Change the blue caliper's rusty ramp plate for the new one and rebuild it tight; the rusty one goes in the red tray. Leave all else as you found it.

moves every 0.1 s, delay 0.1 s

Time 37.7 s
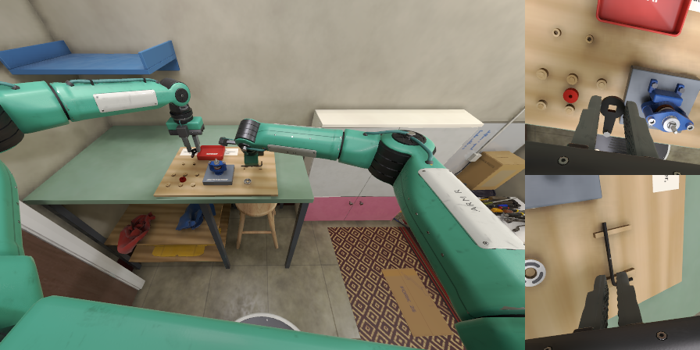C544 R491621390500587550496450587010e576564325 L430608391501600500600499502024e379537314

R501514507500503502500 L481537506
L492543502501501501500e502519507
R502501500 L498541500e505516508
L501534499e506513508
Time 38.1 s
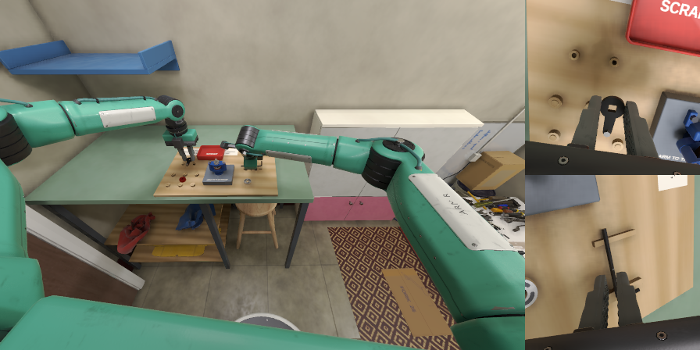C544 R491625392499587550499450587010e575567325 L425624393500600500600500501024e378544315

L501526499
L501517499
L501511499
L501505499
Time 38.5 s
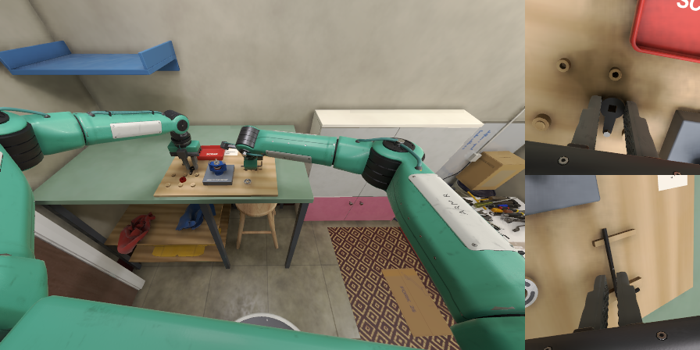C544 R491625392499587550499450587010e575567325 L425634393500600500600500501024e379548317

hold
hold
L501499498500500500510
hold
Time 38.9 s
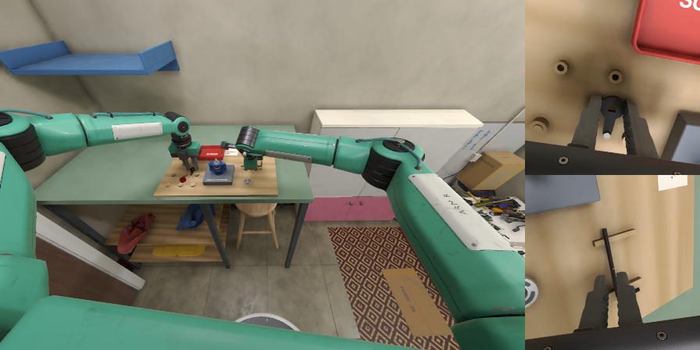C544 R491625392499587550499450587010e575567325 L425634393500600500600500501026e379548317

hold
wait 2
R501502501 L501493499500501500500
R500506503 L501486499500503500500
R500510505 L501474499500512500500
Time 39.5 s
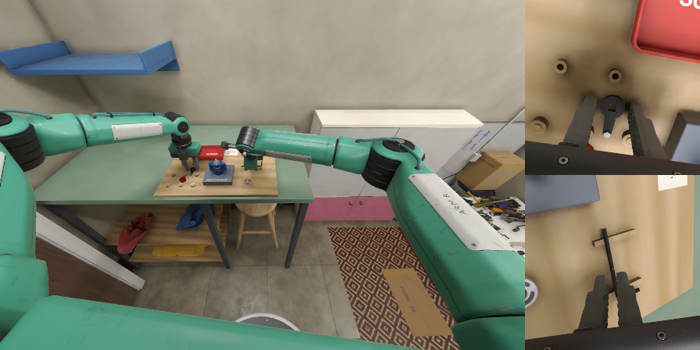C544 R491626393499587550499450587010e575568325 L425633393500600500600500500034e379547317

R500510505 L500464499500525500500e499487496
R501508504 L504456497500536500500
R501506503 L510452495500542500500
L522459491500545500500e506488502
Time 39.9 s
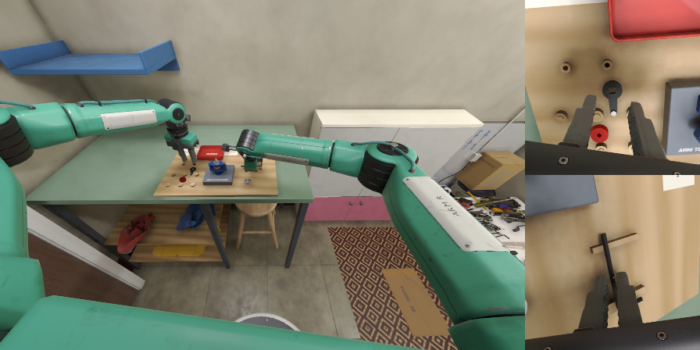C544 R491630395499587550499450587010e573570325 L426618392500600500592500462034e377541314

R501501500 L535471487500545501500e511489506
L544485484500545501500e515494510
L548494483500544500500e518497513
L544498484500540500500
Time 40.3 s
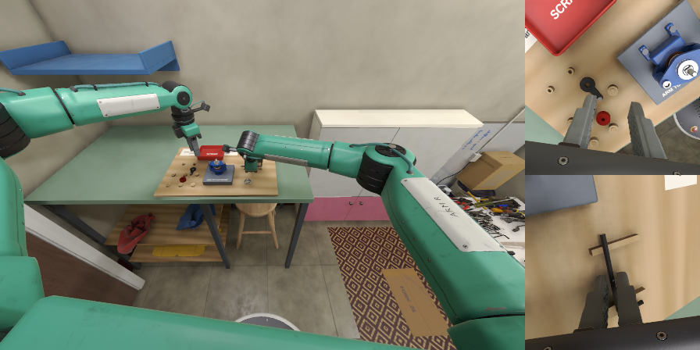C544 R491630396499587550499450587010e573570325 L440607388500600500550500413034e382538317

L538499486500534500500
L529499489500526500500
L521499492500518500500
L512499495500510500500
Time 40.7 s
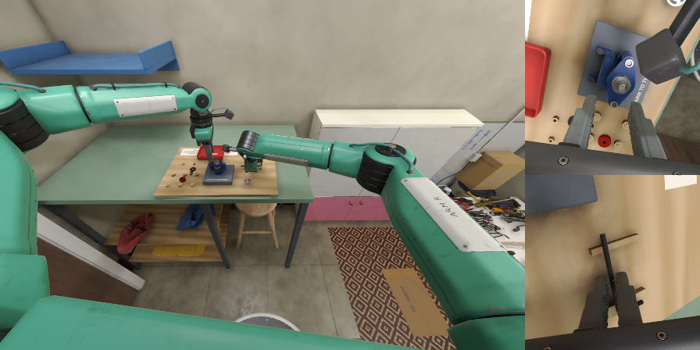C544 R491630396499587550499450587010e573570325 L454607383500600500507500400034e387538321

L506499497500505500500
hold
hold
L500501499500499500497
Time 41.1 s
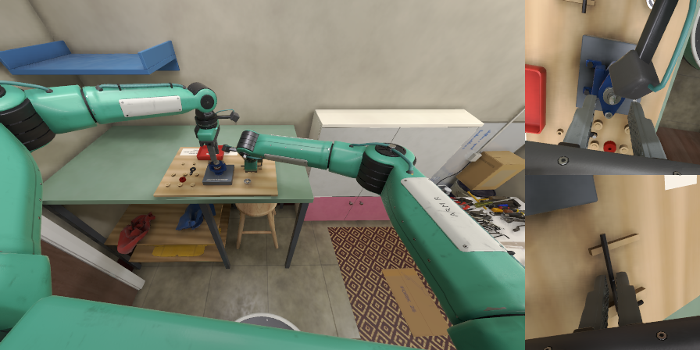C544 R491630396499587550499450587010e573570325 L457607382500600500500500400034e387538321

L500508499
R501500500 L500515499500500500500e503504503
L501516499
L501513499
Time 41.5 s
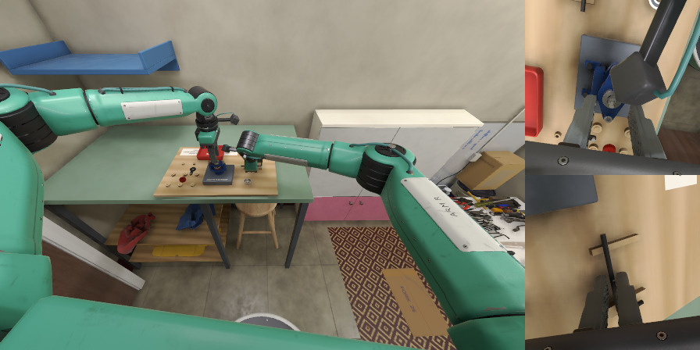C544 R491630396499587550499450587010e573570325 L456612382500600500501500400034e388539322

L501508499
hold
hold
hold
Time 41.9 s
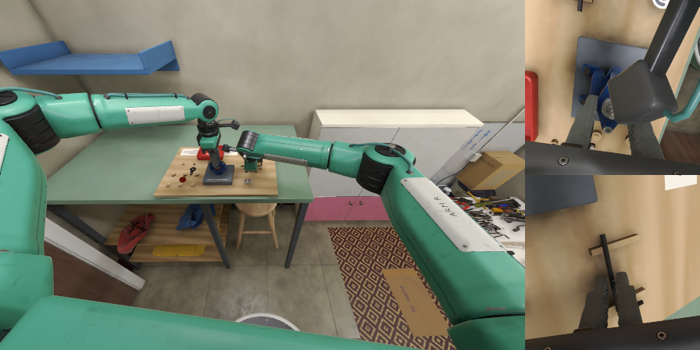C544 R491630396499587550499450587010e573570325 L457615382500600500501500400031e388540322

hold
hold
R501500499501500500490 L500499499500500500481
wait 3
R501496499 L501496499
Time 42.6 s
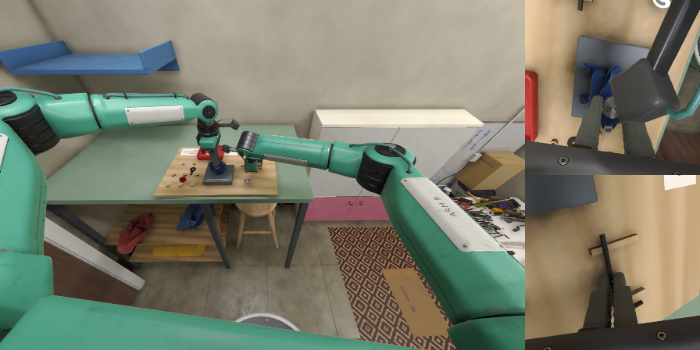C544 R491630396500586551499449586004e573570325 L456615382500600500501500400021e388540322

R501489499 L501491499
R501481500501493498500 L501485499
R500475500503482492500 L501480498
R500472500505469486500e506476501 L493480496
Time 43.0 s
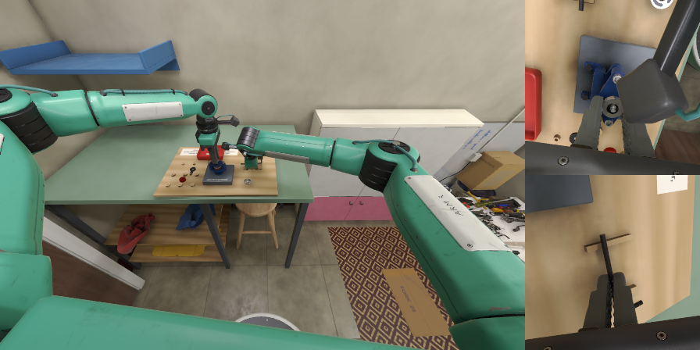C544 R491624396498586552487448585004e574566325 L456610382500600500501500400021e387539321

R498472499507459481500 L478484493
R499473500510453477500 L463490489e474499481
R498474500512452475500 L452495487e468500475
R498474500514452474500 L448498485
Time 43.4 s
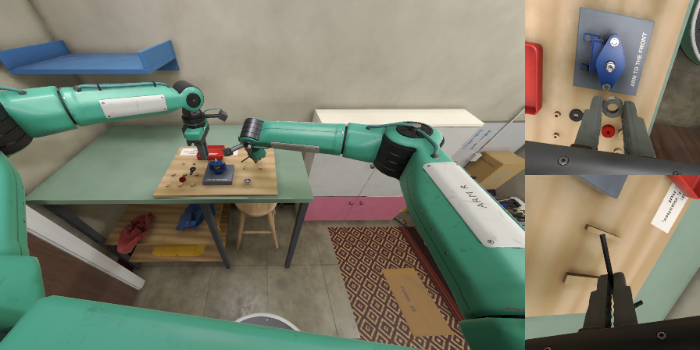C544 R490614396489580558426454549004e579555324 L443605378500600500501500400021e377538313

R499474500515453474500 L447500484
R499473501516455472500 L447499485
R499473500517456471500e506471495 L447499486e472510469
R496474498519457471500e504470494 L451506486e476509471
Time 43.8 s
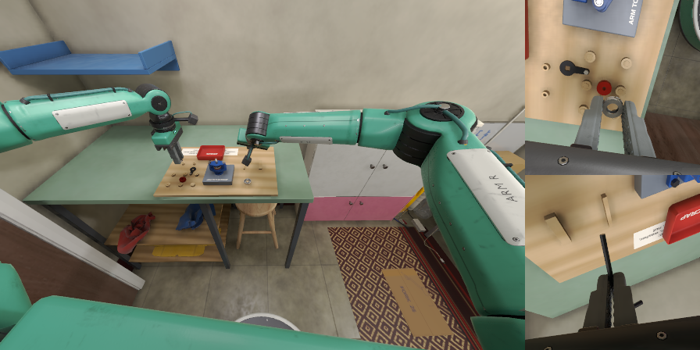C544 R489603397479573565402487483004e583543322 L420606373500600500501500400021e363542299

R495474497520457470500e502471493 L457518487e480512476
R491477494521459469500e497472493 L470531491e487515485
R487480492523460468500e492472493 L485540496e495514496
R483486490524462468500e486474494 L496541499e501512504
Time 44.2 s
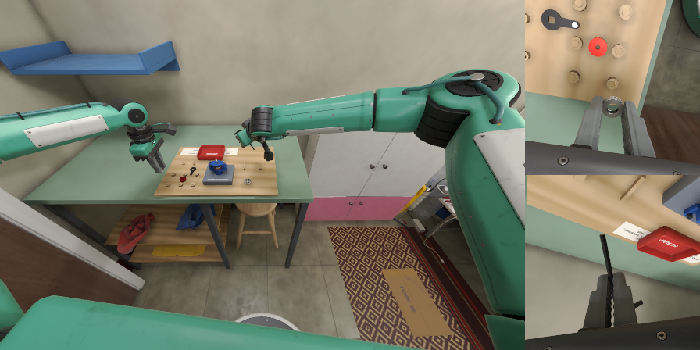C544 R486594395469564570434539435004e583530319 L407617369500600500501500400021e357547292

R481492488525463467500e482476495 L500534499e503509505
R480496487527464467500e479479495 L501525499501500500500
R478499486528465466500 L501517499
R479502486524472471500 L501509499
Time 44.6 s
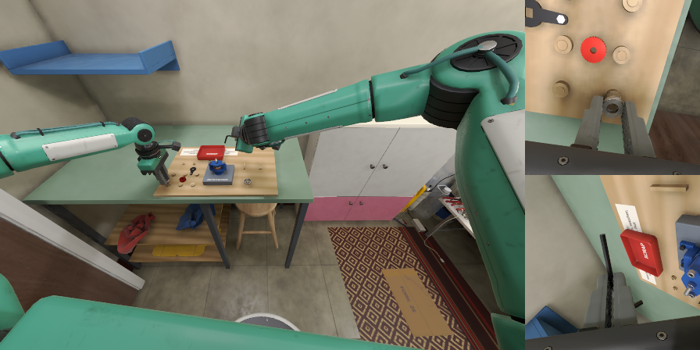C544 R477592391459554574499580441004e575520317 L407629369500600500500500400021e357550293

R479507485517481480500 L501503499
R483512488509490490500
R491515493e489512506
R498513497501499500500e494511505
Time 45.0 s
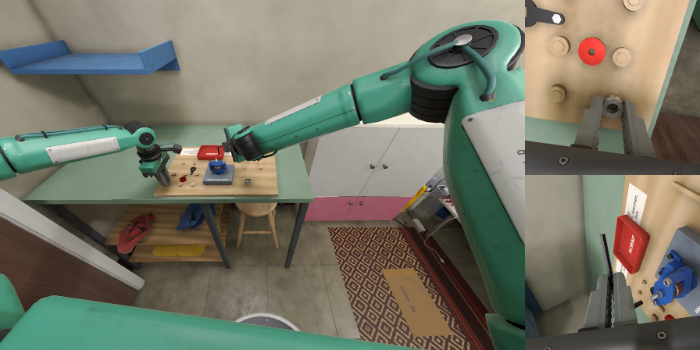C544 R470597387456550574526586457004e569521317 L407631369500600500500500400021e357551294

Re497507503
hold
R501498498500501500500
hold
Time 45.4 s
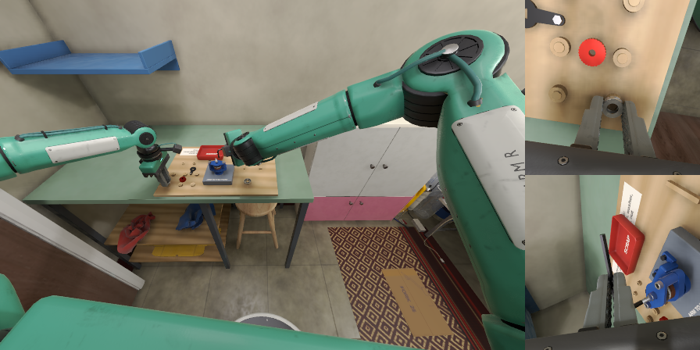C544 R470599386456550574525587457004e569522318 L407630369500600500500500400021e357551293

hold
R503501500
R505503500 L501500499
R507504500500501500500 L501502499
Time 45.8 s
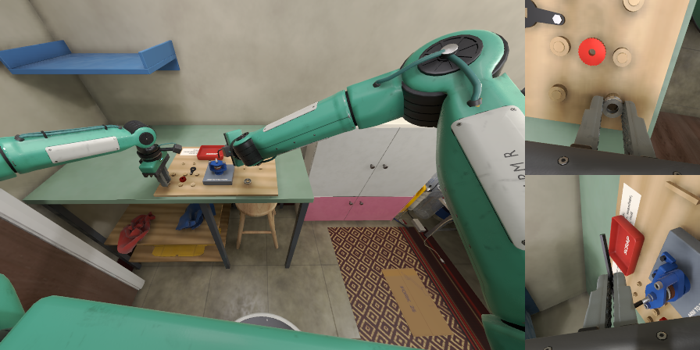C544 R471599387456550575525587457004e569523318 L407631369500600500500500400021e357551294

R507505500500502500500 L500503499
R507508499500503500500
R506510499500504500500
R504508499
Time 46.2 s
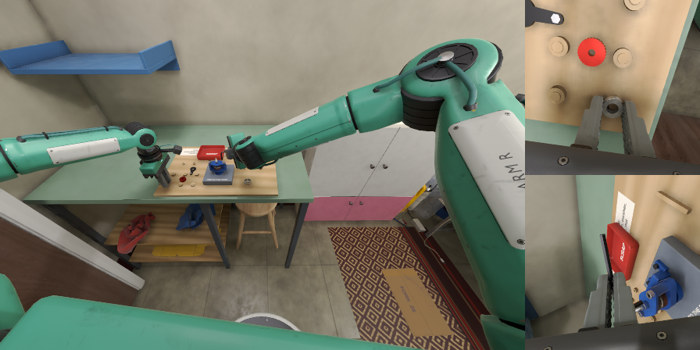C544 R473603387459550576524586456004e570526319 L406632369500600500500500400021e357551294

R502504499
R501502499
R501502500500499500500
R501502500500497500500
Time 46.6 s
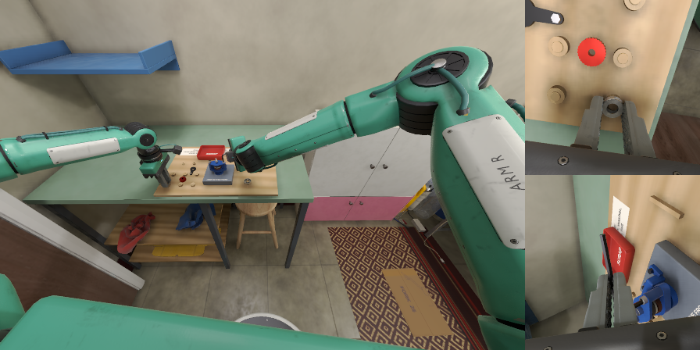C544 R473605387459550576524586456004e570527320 L406632369500600500500500400021e357551294

R501501500500495500500e508512504
R500500500501494500500e511513504
R500500500501494500500
R500499500500496500500e505508502
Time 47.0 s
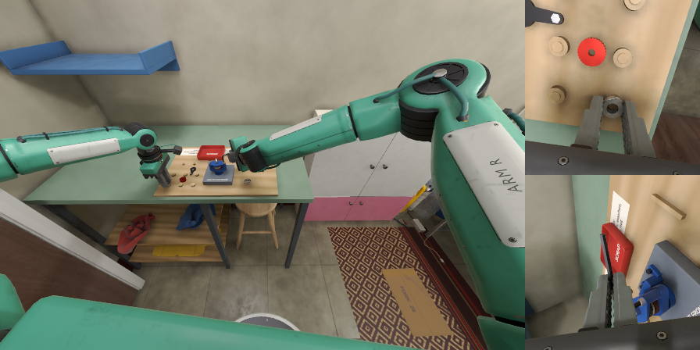C544 R473606388453550573527587458004e574531321 L406632369500600500500500400021e357551294

Re502504501
hold
hold
L501499499500500500510
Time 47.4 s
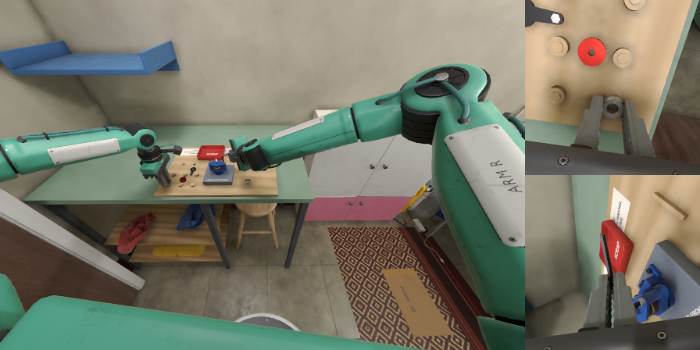C544 R473606388452550572527587458004e575532321 L406632369500600500500500400021e357551294

L501499499500500500509
hold
hold
R500499500500496500500 L501493498
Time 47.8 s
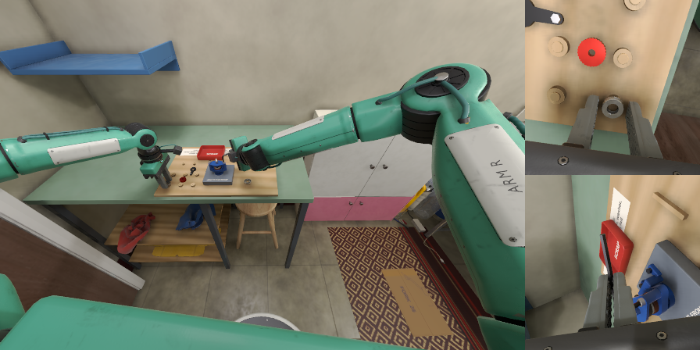C544 R473606388452550572528587458004e575532321 L406632369500600500500500400030e357551294

R498499502500489500500e511512502 L501484498
R497499503500484500500e516516502 L501470499
R497499503501483500500 L501456500
R497499503501483500500e506507501 L503451502
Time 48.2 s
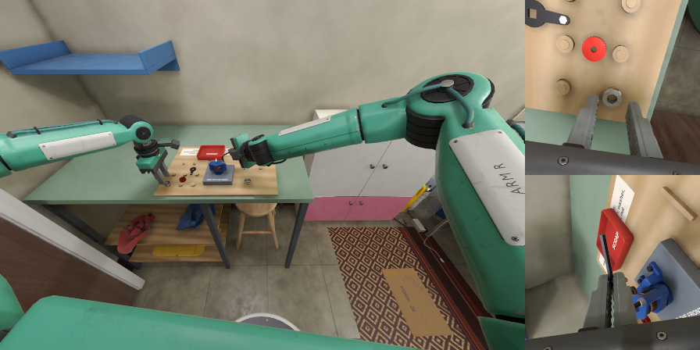C544 R471605389439550561535586464004e580536321 L406621369500600500501500400030e356549292

R496499502501483499500 L506455507
R498499501501488500500e498502501 L509468513
R501499499501499500500 L510484515
R503498498500506500500e506512502 L509496511e511493514
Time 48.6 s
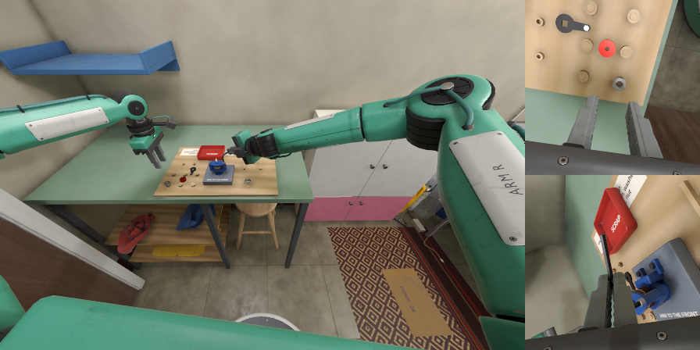C544 R470605390430550552540587471004e582537321 L409608374500600500501500400030e359544295

R503497498500506500500 L505499505
R502495498
R502494499
R501490499500501500500
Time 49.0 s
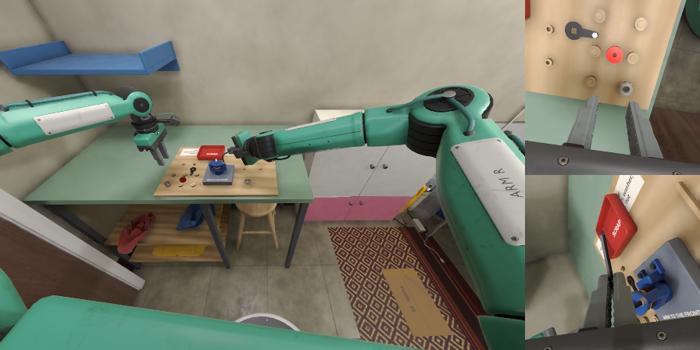C544 R470604390433550555538587468004e583539321 L410608376500600500501500400030e361543297

R501485498500503500500
R495484497500508499500
R485487495499513499500
R476493494500517500500
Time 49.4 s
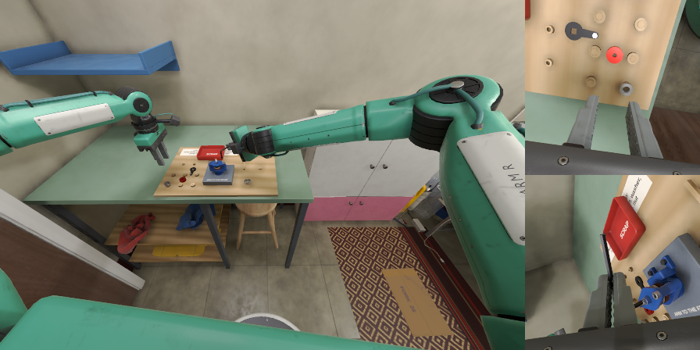C544 R468599389440551562536586464004e579535321 L410608376500600500501500400030e360543297

R473499494500518501500
R480504494501516501500
R491509495501512500500e477510503
R500509497501507500500e487508502
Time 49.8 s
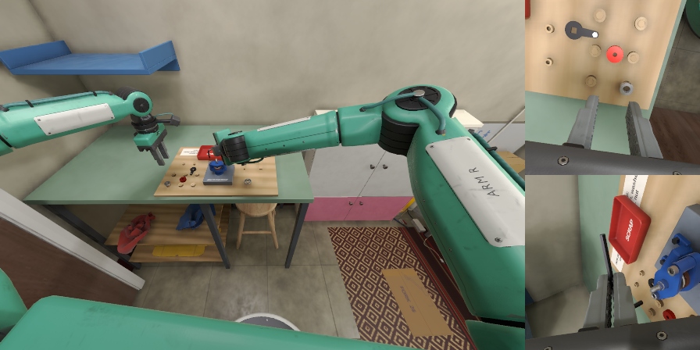C544 R460601387455550574527587458004e569541323 L410608376500600500501500400030e361543297

R502504498
R501500498500501501500
hold
R501499499500500500500
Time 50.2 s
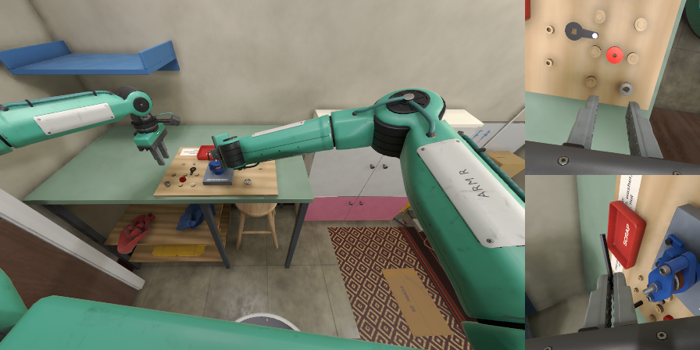C544 R459602387457550575525587457004e568542324 L410608376500600500501500400030e361543297

R501501499500501500500
R501504497500504500500
R501505496501505500500
R501503498
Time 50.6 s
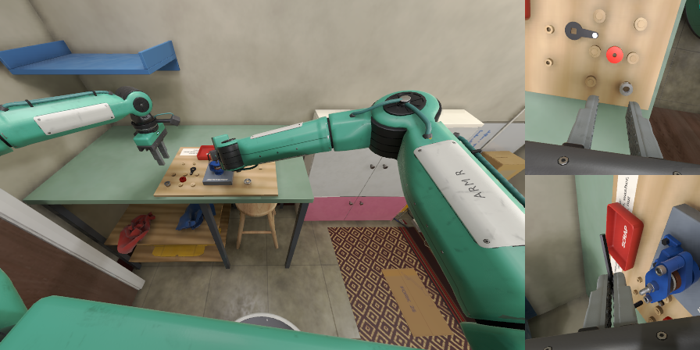C544 R460604387460550577523587456004e566543324 L410608376500600500501500400030e361543297

R501502499500500500500
R501502499500498500500
R501502500500497500500
R500502500500496500500
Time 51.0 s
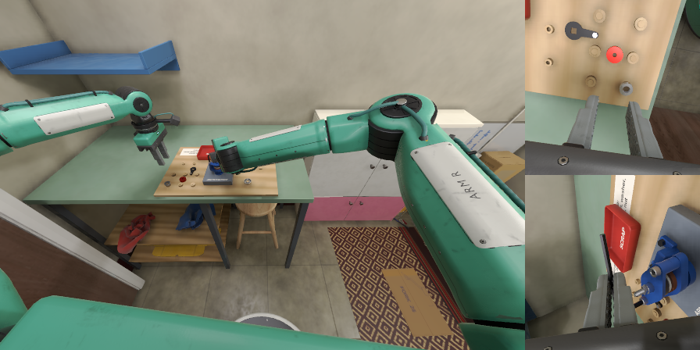C544 R460605387459549577524587457004e567544324 L410608376500600500501500400030e361543297

R500502500500495500500
R500500501500494500500
R500499500500495500500
R500499499500497500500
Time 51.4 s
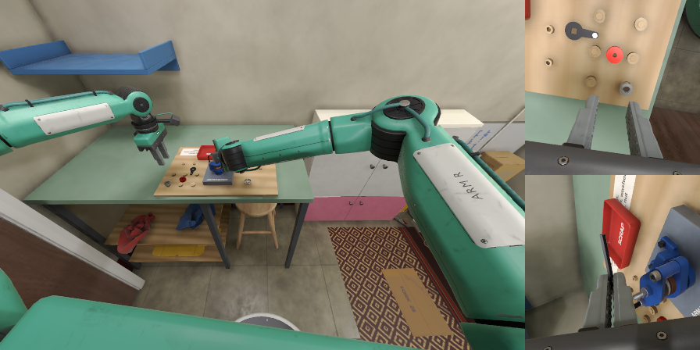C544 R459606388453550573527587458004e569545324 L410608376500600500501500400030e361543297

hold
hold
R499499501500493500500 L501499499500500500488
R497499503500486500500
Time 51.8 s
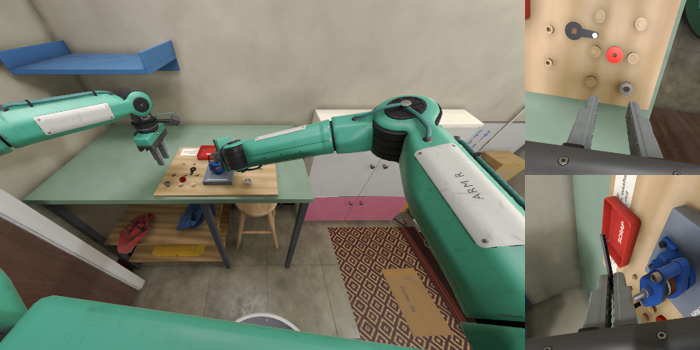C544 R459606388450550571529587460004e570545324 L410608376500600500501500400019e361543297

R496499503500482500500
R496499503501482499500
R495499502501482499500
R496499501501485500500
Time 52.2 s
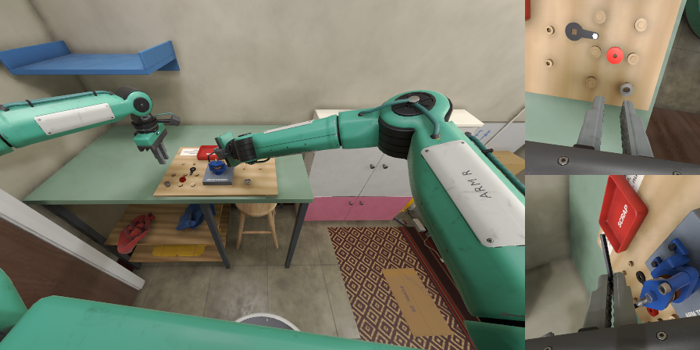C544 R457606390433550555538587468004e571541323 L410608376500600500501500400018e361543297

R499499500501494500500
R502499498500503500500e503510502
R503498497500506500500e504511502 L501498498
R502496498500505500500
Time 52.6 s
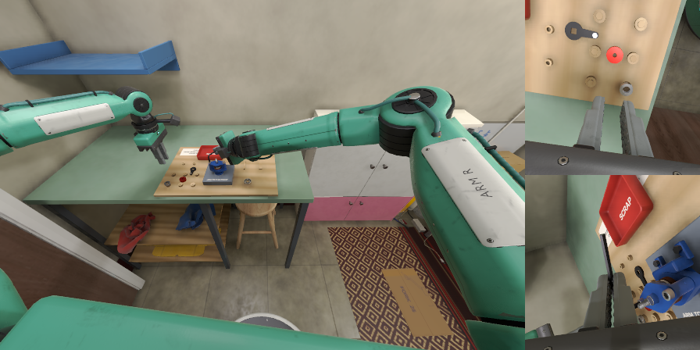C544 R457605390432550555539587469004e572542324 L410608376500600500501500400018e361543297

R501494498500502500500
R501492499
R501486499
R504479500
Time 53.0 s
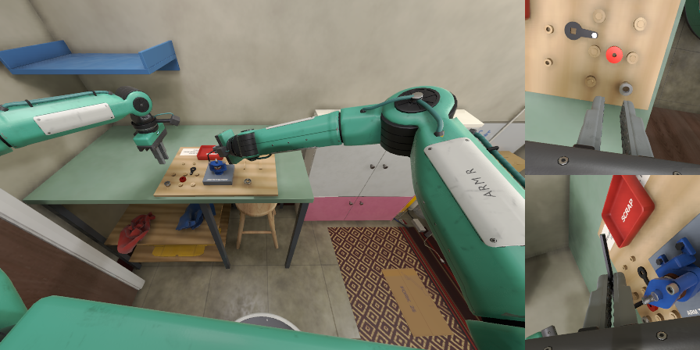C544 R457602390433550556539587469004e572539323 L410608376500600500501500400018e361543297

R518478503500497500500
R535483507500493500500 L502499499500502500500
R551489512500491500500 L510498500500511500500
R558493514500490500500 L519498502500523501500
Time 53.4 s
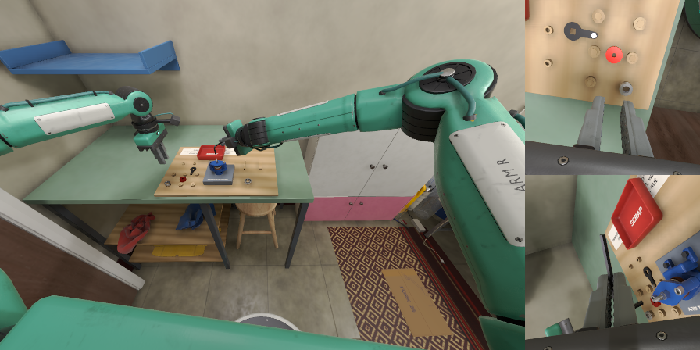C544 R469596393429550550541587472004e578527319 L412608376500600500494500400018e361543298

R561495515500490500500e512473487 L529499503500538501500e514497518
R560496514500490499500e513482490 L535499504500549500500e518496521
R560497514499490499500e514491493 L539499505500554500500e520497523
R558496514499490500500e514498496 L539499506501555500500e521499523
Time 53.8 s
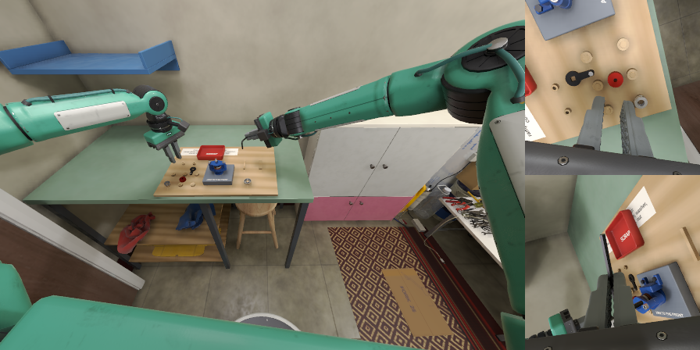C544 R494594400423550540545587478004e585519314 L425608378500600500436500423018e368542305

R552497512500491500500 L540499505500556500500e522501523
R545497510501493500500 L539498505500556500500e524500523
R533498507500495500500 L538499504500554500500e524501522
R523498504500497500500 L535499504500550499500e523502520
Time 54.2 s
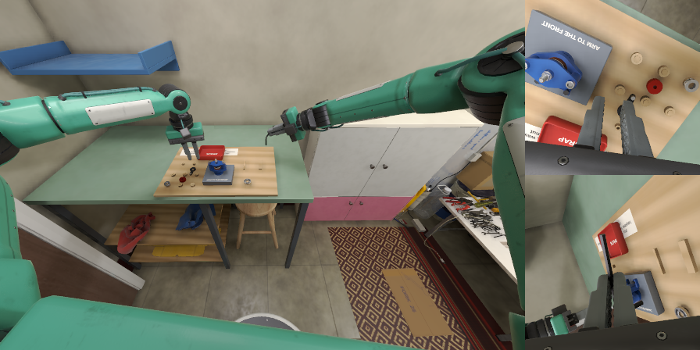C544 R512593404419550531546587483004e590520313 L441608380499600500400499493018e376542314

R510498501 L528498503500539499500e519502516
L519499502501527500500e514501511
L510499500501515500500
hold
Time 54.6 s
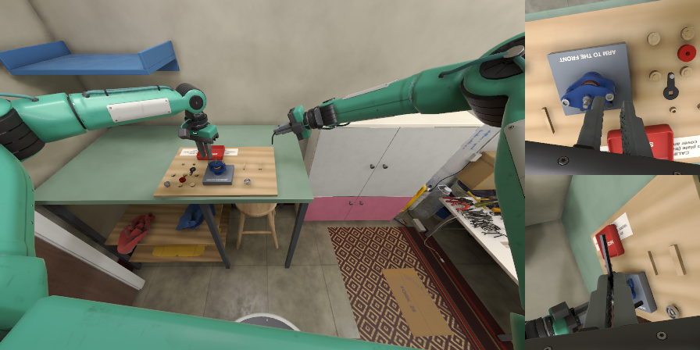C544 R515593405419550530547587483004e591520313 L449608382500600500406500535018e382542318

hold
hold
R501499499 L501502499500499500497
L501506499
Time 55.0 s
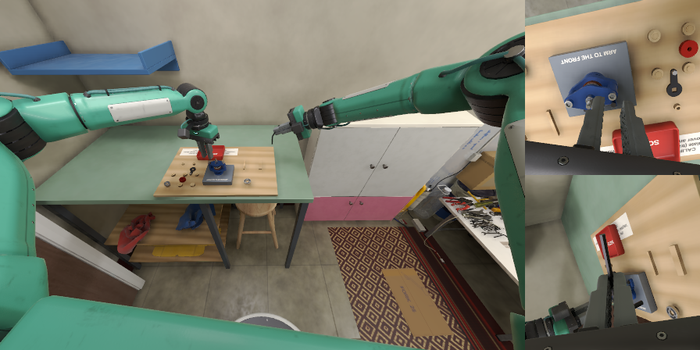C544 R515593405419550530547587483004e591520313 L450608382500600500406500535015e382542318

L501510499
L500513500
L500512499
L500510499
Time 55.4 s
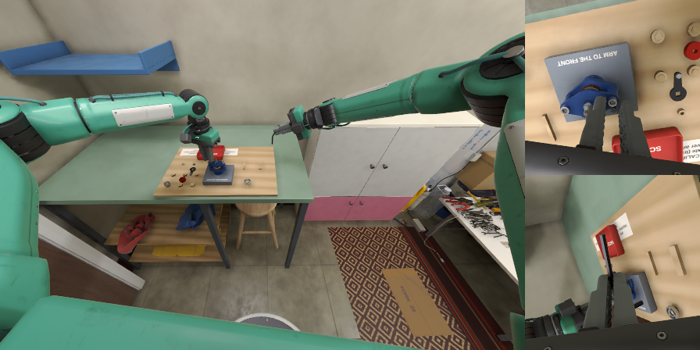C544 R515593405419550530547587483004e591520313 L449613382500600500406500535015e382545319

hold
L501501499
hold
hold
L501499499500475500485e504496502
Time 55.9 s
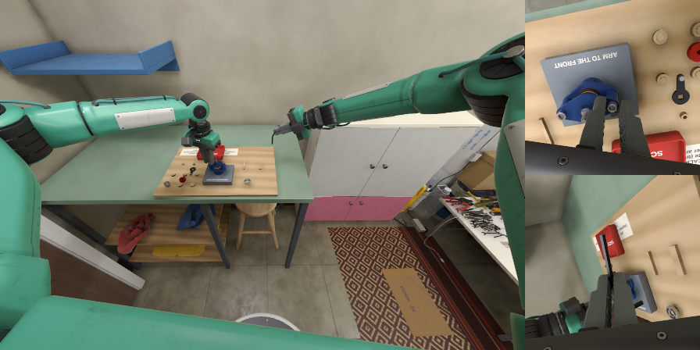C544 R515593405419550530547587483004e591520313 L449615382500600500406500535015e382545319

L501499499500450500500
L500498499500439500500
L500498499500438500500e504495502
L501498499500437500500
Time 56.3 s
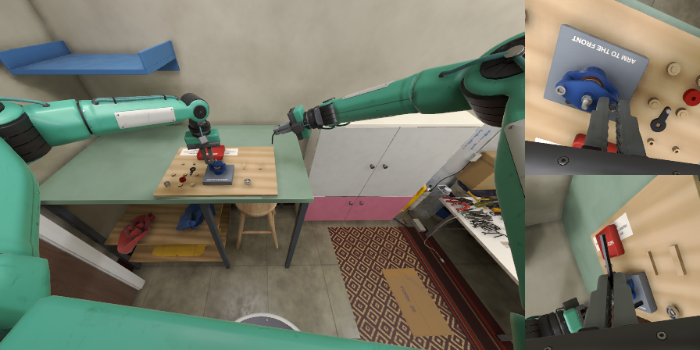C544 R515593405419550530547587483004e591520313 L450615382500600500409500458009e382543319

L501498499500437500500
L501498499500438500500e504496502
L501498499500438500500
L501498499500438500500e505493502
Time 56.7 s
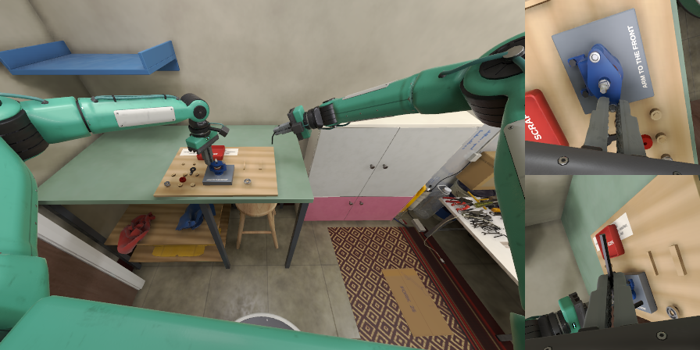C544 R515593405419550530547587483004e591520313 L449615382500600500476500403009e383541319

L501498499500437500500
L501498499500437500500e505494502
L501498499500437500500
L501498499500438500500e505495502
